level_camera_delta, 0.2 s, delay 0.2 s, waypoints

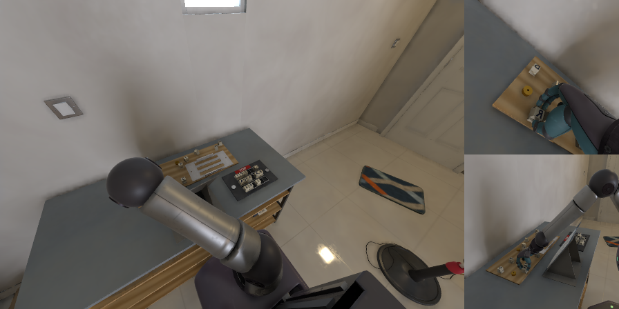R -420 728 451, 0 100 0, -52 0 86, 29, tips 15 25 124, 24 69 126, 6 69 125, -10 40 66, -22 39 59. Base. Head -31 44. Camera 1518, 0 70 71, 100 0 0

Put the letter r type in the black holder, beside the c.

R500502500500500500485t500505500i500491500m500491500r500500500l500500500 B500500500
